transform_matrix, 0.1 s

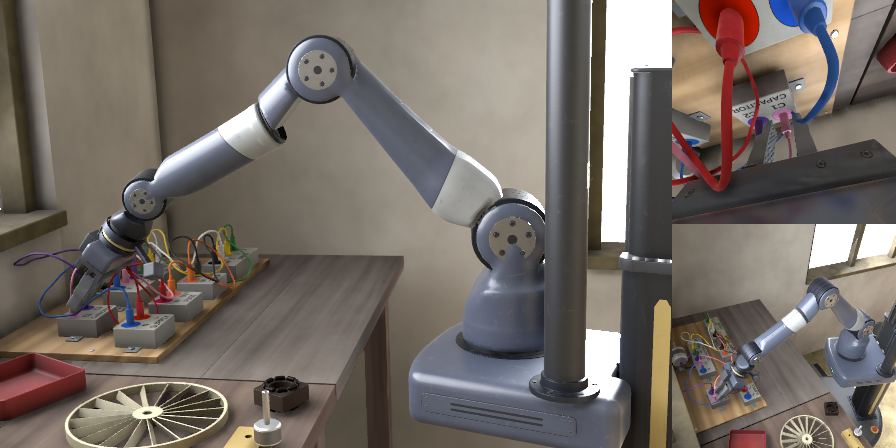R 713 231 71, 60 16 -79, -27 96 0, 24. Base. Camera -314 1203 458, 48 -86 -20, -88 -48 -4
matrix: -0.757 -0.267 0.596 0.713 -0.211 0.964 0.164 0.231 -0.618 -0.002 -0.786 0.071; gripper: 0.024
base: 0.000 0.000 0.000

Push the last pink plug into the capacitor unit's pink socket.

matrix: -0.756 -0.276 0.594 0.692 -0.218 0.961 0.168 0.224 -0.617 -0.002 -0.787 0.098; gripper: 0.025
